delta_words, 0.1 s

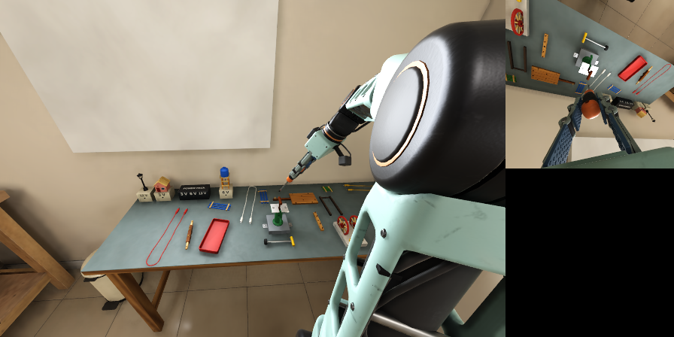R 167 321 522, -31 88 37, -76 1 -65, 32. Base. Camera 667, 0 51 86, 100 0 0

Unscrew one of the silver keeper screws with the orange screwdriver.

R left 39 up 7 away 20 tipnear 10 ccw 2 tipright 9 close 32 B500500500
